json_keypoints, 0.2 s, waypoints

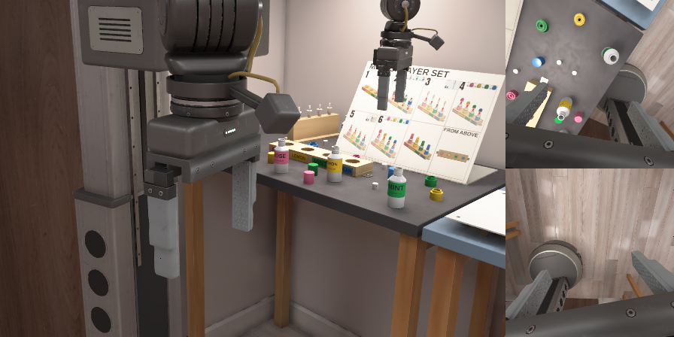R 433 -463 230, 0 0 -100, 0 -100 0, 110. L 340 370 230, 0 0 -100, 0 -100 0, 110. Base. Camera 717 -857 447, -49 82 -29, 85 52 1
{"right": {"points": [432.9, -463.2, 350.1, 432.7, -398.2, 230.1, 432.6, -528.2, 230.1]}, "left": {"points": [340.2, 370.3, 349.7, 339.9, 305.5, 229.6, 340.0, 435.5, 229.8]}, "base": [0.0, 0.0, 0.000]}

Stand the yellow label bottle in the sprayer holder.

{"right": {"points": [431.6, -462.9, 350.6, 431.7, -397.9, 230.6, 431.6, -527.9, 230.6]}, "left": {"points": [338.5, 370.5, 349.6, 338.6, 305.6, 229.6, 338.7, 435.6, 229.7]}, "base": [-53.9, -0.1, 0.002]}
